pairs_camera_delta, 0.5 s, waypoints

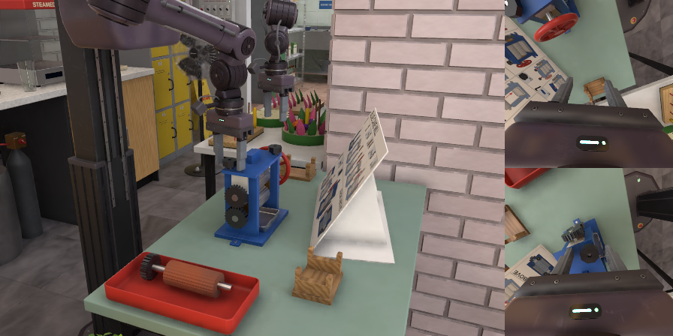R -53 -15 1068, 0 94 35, -75 -23 61, 60. L 68 -157 1323, 0 94 34, -59 -28 76, 60. Base. Camera 552, 0 -94 -35

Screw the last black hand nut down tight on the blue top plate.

R: position x=-23 y=-30 z=-69 rotation rx=-0.2 ry=+0.1 rz=+0.0 | L: position x=+0 y=+0 z=+0 rotation rx=-0.1 ry=+0.0 rz=+0.0 | base forward=+0 left=+0 turn_left=+0.0
